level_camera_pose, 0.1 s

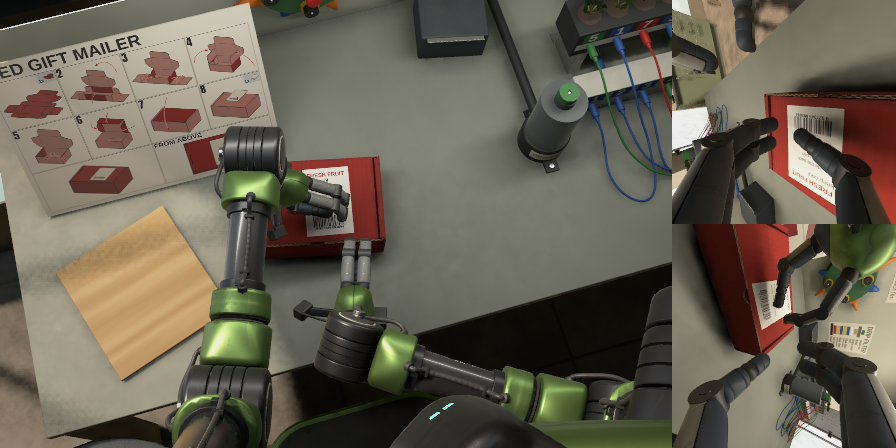R 31 1210 323, 7 48 87, -3 -87 49, 30, tips 0 -24 145, 12 23 147, -12 23 146. L -8 1247 411, 69 72 -8, -72 69 8, 17, tips 0 19 147, 12 -15 146, -12 -15 146. Base. Camera 2168, 0 95 30, 100 0 0
R508803331507548587497413549030t500500500i500500500m500500500 L498812353569572492428569508017t500500500i500500500m500500500 B500500500

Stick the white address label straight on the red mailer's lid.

R508803331507549587497413549030i500501500 L497818350569572492429570508014t500498499
